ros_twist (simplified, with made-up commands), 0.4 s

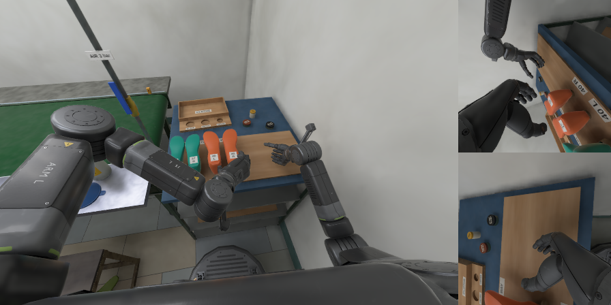R 523 -241 926, 71 58 -40, 9 -64 -76, 70, tips 15 4 124, 21 89 126, 4 90 126, -13 90 122, -28 91 108. L 386 -39 1007, 81 24 -53, -25 97 5, 59, tips 15 -9 124, 21 -84 125, 5 -84 126, -12 -84 121, -28 -86 110. Base. Head -5 50. Camera 70 -8 1456, 64 -5 -77, -8 -100 0

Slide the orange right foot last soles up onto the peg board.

finished: true
